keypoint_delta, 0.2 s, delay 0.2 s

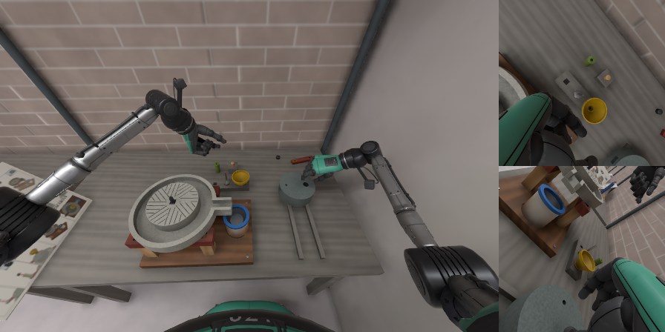R 242 505 436, -20 95 26, -98 -21 -1, 24, tips 15 20 124, 15 74 125, 6 44 74, -10 40 66, -21 39 59. L -104 347 462, 81 55 21, 59 -75 -31, 14, tips 15 -26 124, 15 -67 125, 6 -44 74, -10 -40 66, -21 -39 60. Base. Head 0 42. Camera 676, 0 70 71, 100 0 0

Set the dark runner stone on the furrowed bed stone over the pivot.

R498499499t500500500i500500500m500500500r500500499l500500500 L498500499501499499501499500t500500500i500500500m500500500r499500500l501500500 B540445517 E501500
